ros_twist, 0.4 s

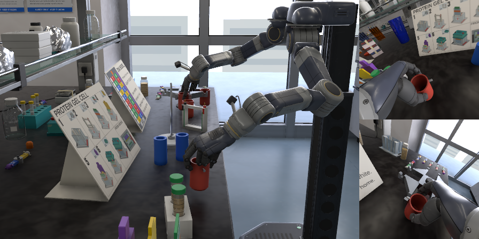R 538 -302 87, 30 -8 -95, 8 -99 10, 54, tips 16 11 124, 23 81 125, 6 80 126, -10 43 56, -22 42 51. L 457 638 97, 22 -27 -94, -92 -36 -12, 47, tips 15 -14 124, 24 -76 125, 5 -77 125, -10 -40 61, -21 -40 55. Base. Camera 463 1711 545, 5 -96 -28, -100 -5 0

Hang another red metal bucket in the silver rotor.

right_twist: {linear: {x: 0.001, y: 0.000, z: 0.027}, angular: {x: 0.00, y: 0.00, z: 0.00}}
right_gripper: {position: 0.067}
right_thumb: {thumb_x: 0.000, thumb_y: -0.013, thumb_z: 0.000}
right_index: {index_x: 0.001, index_y: 0.013, index_z: 0.000}
right_middle: {middle_x: 0.000, middle_y: 0.014, middle_z: 0.000}
right_ring: {ring_x: 0.000, ring_y: -0.007, ring_z: 0.013}
right_little: {little_x: 0.000, little_y: -0.005, little_z: 0.012}
left_twist: {linear: {x: -0.001, y: -0.005, z: 0.226}, angular: {x: 0.00, y: 0.00, z: 0.00}}
left_gripper: {position: 0.033}
left_thumb: {thumb_x: 0.000, thumb_y: 0.000, thumb_z: 0.000}
left_index: {index_x: 0.000, index_y: 0.000, index_z: 0.000}
left_middle: {middle_x: 0.000, middle_y: 0.000, middle_z: 0.000}
left_ring: {ring_x: 0.000, ring_y: -0.001, ring_z: -0.007}
left_little: {little_x: -0.001, little_y: 0.000, little_z: -0.005}
cmd_vel: {linear: {x: 0.000, y: 0.000}, angular: {z: 0.000}}
